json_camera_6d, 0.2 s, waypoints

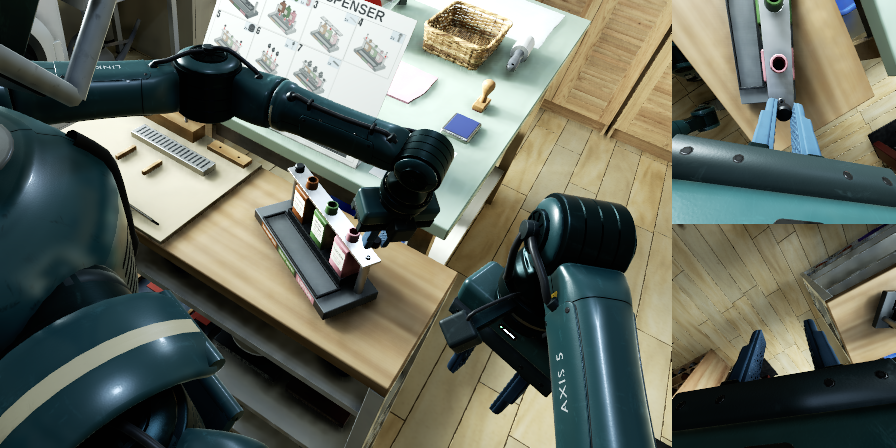R 147 158 542, -17 71 69, -65 -60 46, 46. L 62 24 829, -22 48 85, 96 -7 28, 17. Base. Camera 1536, 16 -71 -69
{"right": {"position": [0.147, 0.158, 0.542], "rotation": [-0.737, 0.373, -0.563, -0.655, -0.600, 0.459], "gripper": 0.046}, "left": {"position": [0.062, 0.024, 0.829], "rotation": [-0.192, -0.873, 0.449, 0.957, -0.066, 0.282], "gripper": 0.017}, "base": [0.000, 0.000, 0.000]}

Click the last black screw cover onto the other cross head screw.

{"right": {"position": [0.146, 0.157, 0.542], "rotation": [-0.741, 0.367, -0.563, -0.650, -0.603, 0.463], "gripper": 0.046}, "left": {"position": [0.062, 0.027, 0.829], "rotation": [-0.218, -0.807, 0.549, 0.956, -0.065, 0.284], "gripper": 0.000}, "base": [0.000, 0.000, 0.000]}
